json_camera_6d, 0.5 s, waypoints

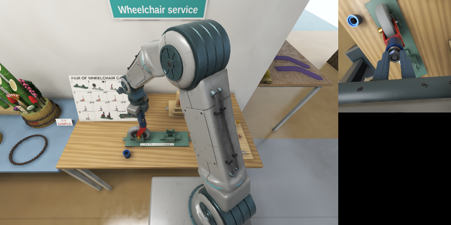R -139 25 729, 0 63 78, 37 -72 59, 18. Base. Head 0 51. Camera 799, 0 -63 -78
{"arm": {"position": [-0.139, 0.025, 0.729], "rotation": [-0.927, -0.293, 0.234, 0.375, -0.718, 0.586], "gripper": 0.018}, "base": [0.000, 0.000, 0.000], "head": [0.000, 0.890]}

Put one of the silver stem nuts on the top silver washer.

{"arm": {"position": [-0.138, 0.025, 0.730], "rotation": [-0.917, -0.307, 0.253, 0.398, -0.712, 0.578], "gripper": 0.029}, "base": [0.000, 0.000, 0.000], "head": [0.000, 0.890]}
